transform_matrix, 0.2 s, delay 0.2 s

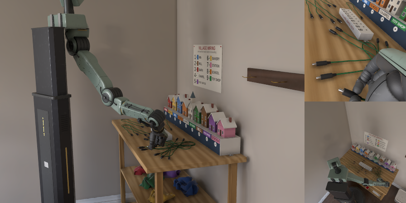R 211 -499 26, -10 29 -95, 95 31 0, 0, tips 22 42 128, 25 66 130, 8 54 75, -13 52 67. Base. Camera -1096 -1793 613, 70 69 -17, 70 -71 -2
matrix: -0.296 0.950 -0.096 0.211 0.904 0.311 0.292 -0.499 0.307 0.000 -0.952 0.026; gripper: 0.000; thumb: 0.022 0.042 0.128; index: 0.025 0.066 0.130; middle: 0.008 0.054 0.075; ring: -0.013 0.052 0.067
base: 0.000 0.000 0.000

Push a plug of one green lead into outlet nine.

matrix: 0.070 0.988 0.139 0.265 0.919 -0.118 0.375 -0.558 0.387 0.102 -0.916 0.128; thumb: 0.025 0.057 0.120; index: 0.028 0.052 0.123
